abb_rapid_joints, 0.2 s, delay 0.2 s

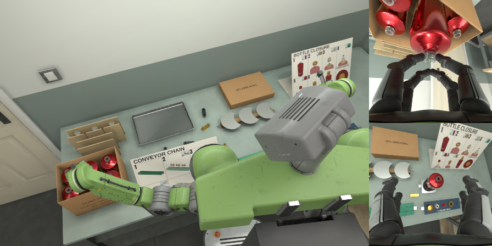R joints 25 -32 96 64 42 -105 88, 553 -373 360, 64 -14 -75, 13 -95 29, 126, tips 18 -74 147, 18 74 147, -18 74 147, -18 -74 147. L joints 79 10 44 77 63 -116 -79, 292 743 323, 51 44 -74, -66 75 0, 18, tips 18 16 146, 18 -18 146, -18 -5 145, -18 5 145. Torso joints 769. Base. Camera -209 272 1297, 58 -1 -82, -9 -99 -6
T_ROB_R: MoveAbsJ [24.8,-32.2,96.3,63.6,41.6,-105.4,87.5], vmax, fine, tool0;
T_ROB_R: g_MoveTo 126.1;
T_ROB_R: Set_thumb [18.4,-73.8,146.7];
T_ROB_R: Set_index [18.4,73.7,146.7];
T_ROB_R: Set_middle [-18.4,73.7,146.7];
T_ROB_R: Set_ring [-18.4,-73.7,146.7];
T_ROB_L: MoveAbsJ [79.1,9.7,44.0,77.2,63.3,-116.2,-78.9], vmax, fine, tool0;
T_ROB_L: g_MoveTo 18.2;
T_ROB_L: Set_thumb [18.3,16.0,146.3];
T_ROB_L: Set_index [18.4,-18.1,145.9];
T_ROB_L: Set_middle [-18.4,-4.6,145.4];
T_ROB_L: Set_ring [-18.4,5.2,145.2];
Set_torso [768.7];
Set_base [0.0,0.0,0.0];

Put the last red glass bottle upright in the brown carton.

T_ROB_R: MoveAbsJ [24.9,-32.2,96.2,63.6,41.6,-105.3,87.5], vmax, fine, tool0;
T_ROB_R: Set_index [18.4,73.6,146.7];
T_ROB_R: Set_middle [-18.4,73.6,146.7];
T_ROB_L: MoveAbsJ [79.2,6.1,36.2,78.6,56.9,-103.4,-89.5], vmax, fine, tool0;
T_ROB_L: g_MoveTo 3.4;
T_ROB_L: Set_thumb [18.1,-5.5,136.4];
T_ROB_L: Set_index [18.4,11.6,131.1];
T_ROB_L: Set_middle [-18.4,22.1,128.2];
T_ROB_L: Set_ring [-18.4,-22.6,128.4];
Set_base [-0.1,0.1,0.0];
